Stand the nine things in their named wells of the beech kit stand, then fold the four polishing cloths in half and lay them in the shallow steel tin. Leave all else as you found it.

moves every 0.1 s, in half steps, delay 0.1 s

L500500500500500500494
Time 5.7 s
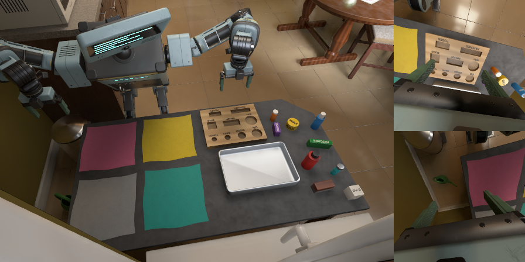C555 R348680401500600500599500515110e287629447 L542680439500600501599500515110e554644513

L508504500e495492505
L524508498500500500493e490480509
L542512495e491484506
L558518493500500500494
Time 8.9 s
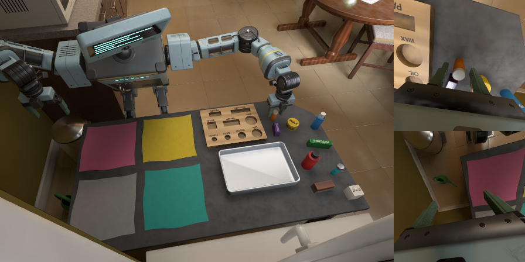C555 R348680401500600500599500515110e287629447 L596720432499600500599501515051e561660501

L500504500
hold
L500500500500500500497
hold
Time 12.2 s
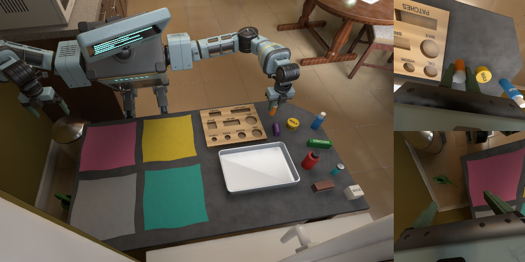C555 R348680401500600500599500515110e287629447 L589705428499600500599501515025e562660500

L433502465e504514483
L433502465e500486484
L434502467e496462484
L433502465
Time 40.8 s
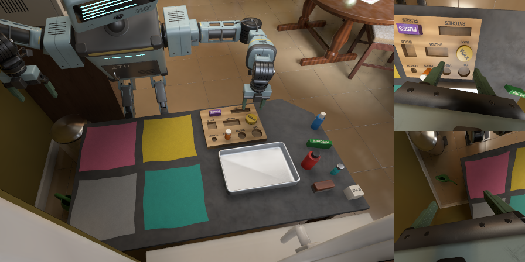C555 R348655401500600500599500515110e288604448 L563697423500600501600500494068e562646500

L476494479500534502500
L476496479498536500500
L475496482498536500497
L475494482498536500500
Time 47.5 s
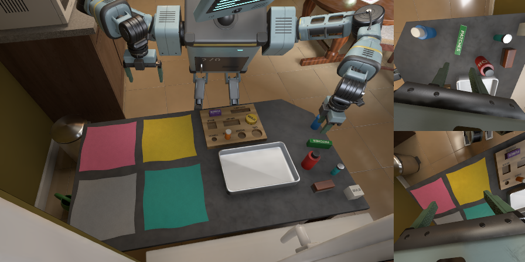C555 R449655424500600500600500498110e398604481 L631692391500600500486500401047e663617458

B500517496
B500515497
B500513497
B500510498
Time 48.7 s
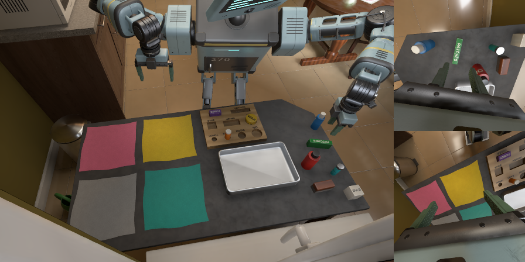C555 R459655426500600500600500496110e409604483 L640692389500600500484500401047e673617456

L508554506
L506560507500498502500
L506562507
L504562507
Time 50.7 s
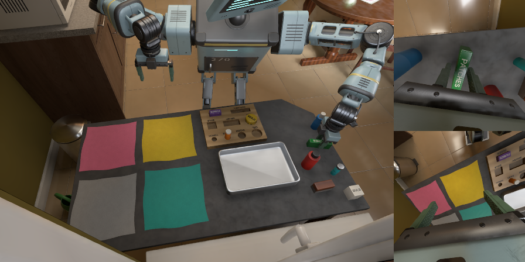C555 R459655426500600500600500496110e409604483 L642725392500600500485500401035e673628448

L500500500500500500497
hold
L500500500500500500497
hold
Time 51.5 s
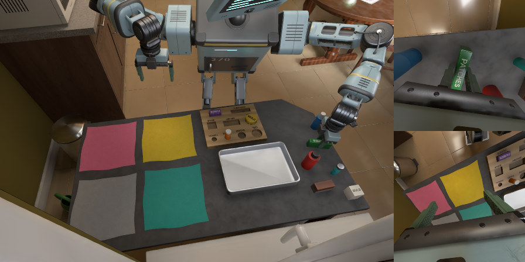C555 R459655426500600500600500496110e409604483 L642725391500600500485500401023e673628448

L500500500500500500497
hold
L500500500500500500497
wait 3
L500484500
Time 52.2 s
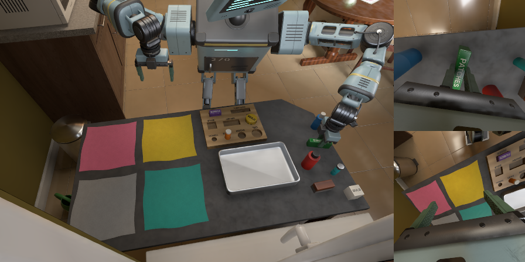C555 R459655426500600500600500496110e409604483 L642725391500600500485500401021e673628448

L500464500
L500444500
L498428499
L495418497500498500500
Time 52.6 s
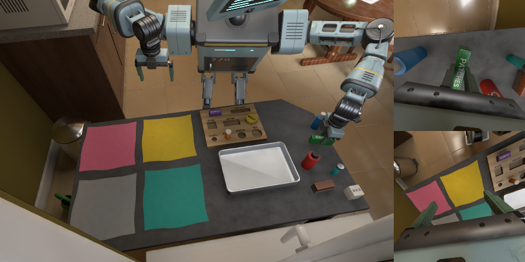C555 R459655426500600500600500496110e409604483 L642716392500600500485500401021e674625451

L491416498
L487416499500496500500
L485416500500494500500
L485416498
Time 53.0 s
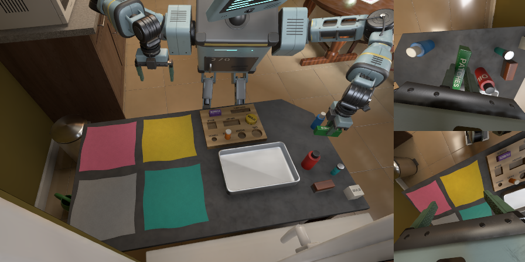C555 R459655426500600500600500496110e409604483 L640697391500600500488500401021e674620456

L485416498500496500500
L485418498500494500500
L485424500
L487440499500496500500
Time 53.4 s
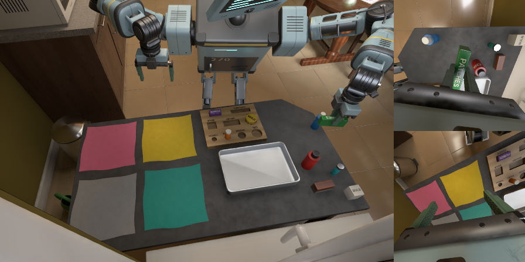C555 R459655426500600500600500496110e409604483 L637679391499600500491500400021e673613459

L491458498
L496478499
hold
hold
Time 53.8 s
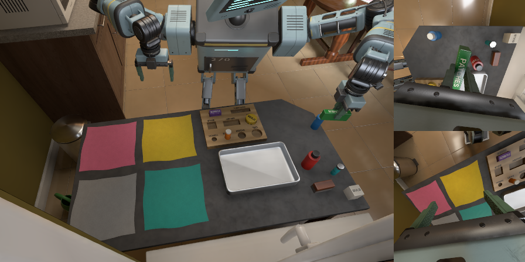C555 R459655426500600500600500496110e409604483 L635672391499600500493500400021e671609459

hold
L500500500 B496495500
B489487500
B482479500
L495494505500500498500 B478473500
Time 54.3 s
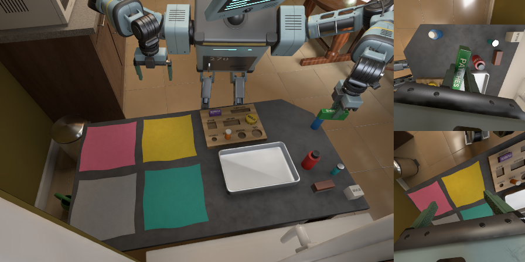C555 R456655428500600500600500496110e407604485 L632672394499600500493500400021e669609461

B477472499
B479474499
L501502498 B483480500
B490488500
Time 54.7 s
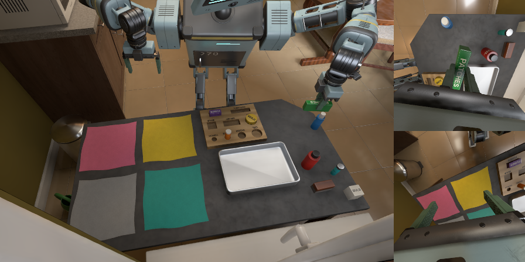C555 R444655439500600500600500496110e395604495 L620671404500600500493500400021e657609471

hold
hold
hold
hold
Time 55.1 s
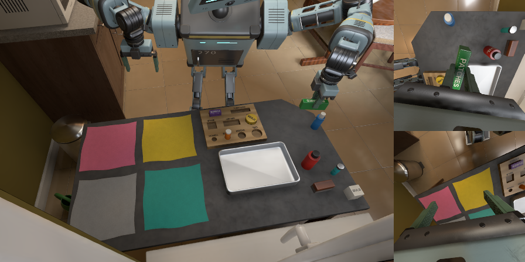C555 R442655440500600500600500496110e392605498 L619672405500600500493500400021e654609474

hold
hold
hold
L489506505
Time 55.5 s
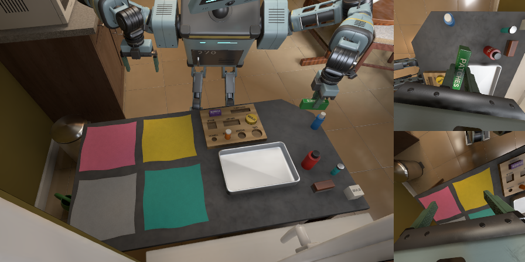C555 R442655440500600500600500496110e392604498 L619672406500600500493500400021e654609473

L476512512500498500500
L464520520500496500500
L454526524500494500500
L449530527500494500500
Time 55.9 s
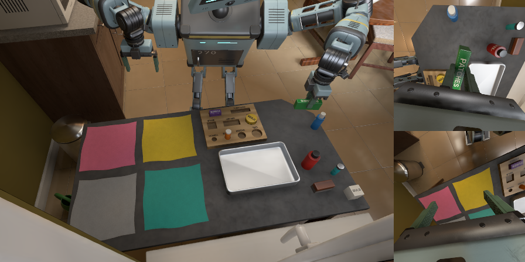C555 R442655440500600500600500496110e392604498 L613675409500600500495500400021e654609473

L445530528500494502500
L443530529500494502500
L443530529500494502500
L443530529500494502500
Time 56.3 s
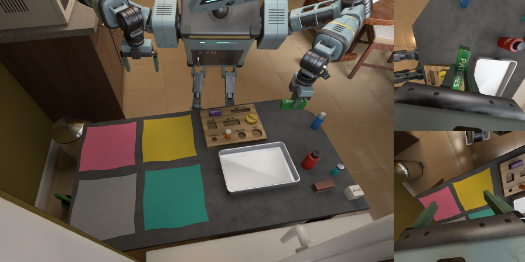C555 R442655440500600500600500496110e392604498 L601682415500600500499500400021e651607471

L443532529502494500500
L445532528502494500500
L445530526500494502500
L443530529500494502500
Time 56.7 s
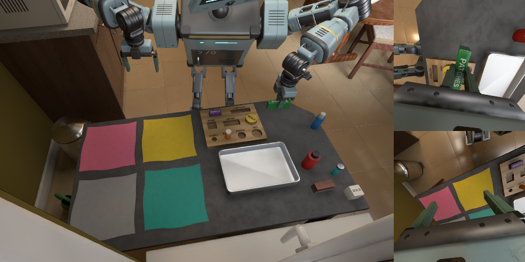C555 R442655440500600500600500496110e392604498 L589689421500600500504500400021e646604465

L444530531500494500500e476510463
L446532530500492500500e487530458
L446532530500492502500e487536456
L446530530500494502500e482536455
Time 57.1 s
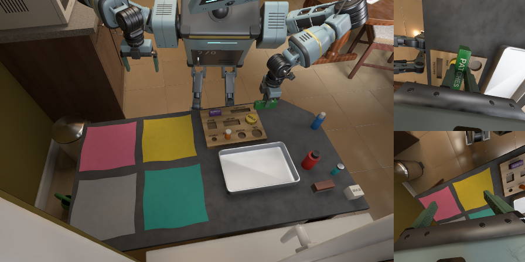C555 R442655440500600500600500496110e392604498 L577696427500600500509500400021e640606457

L446530532500494502500e478540454
L449532536e476544454
L452532537502498500500e474548453
L453532541502498500500e472552454
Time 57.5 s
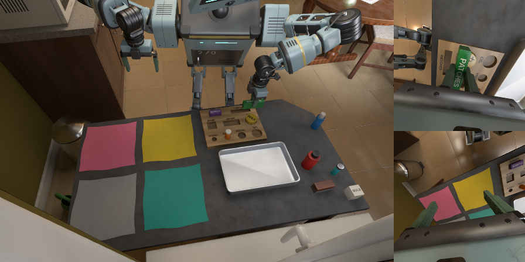C555 R442655440500600500600500496110e392604498 L566703434500600500513500401021e635614447

L455534540e472558455
L462540537500498500500e475562459
L470544528e477570465
L482540517500498502500e488568478
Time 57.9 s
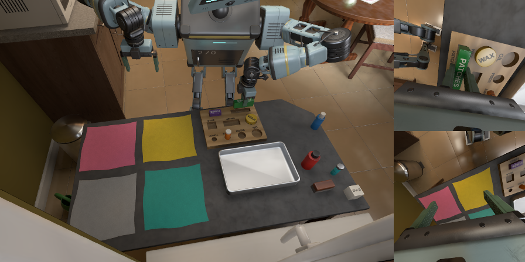C555 R442655440500600500600500496110e392604498 L557711442501600500515500401021e629626437

L493532506e499544490
L500518502e501518496
Le500504498
hold
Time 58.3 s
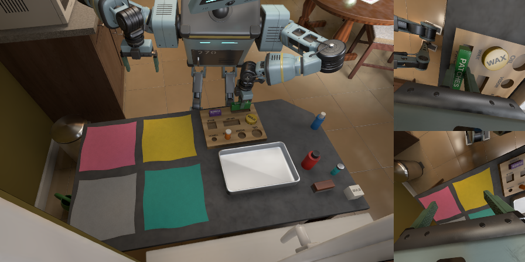C555 R442655440500600500600500496110e392604498 L555717444500600500515500401021e627636434

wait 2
L500502494500500498500
L503504489
L503506487498500499500
L503506489498500499500
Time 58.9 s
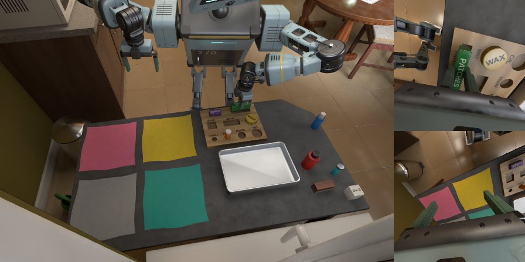C555 R442655440500600500600500496110e392604498 L555717443501600500515500401021e627636434

L502504493
hold
hold
hold
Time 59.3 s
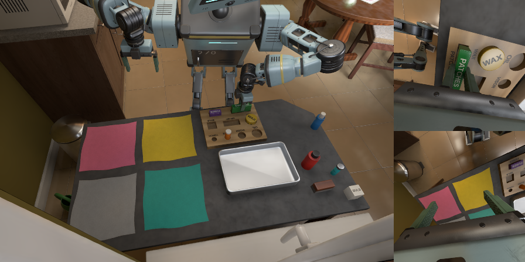C555 R442655440500600500600500496110e392604498 L556718441501600499515499401021e627636434

hold
L500502500
L500504500
L500506500
L500508500
L500512500
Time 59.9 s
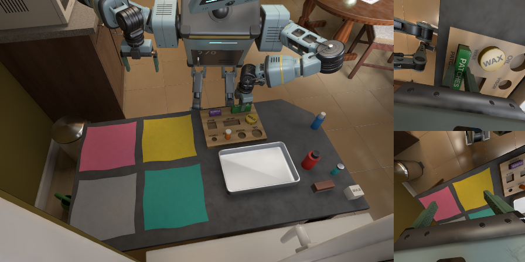C555 R442655440500600500600500496110e392604498 L556719441501600499515499401021e627636434

L500516502
L500518502
L500516500
L500510500
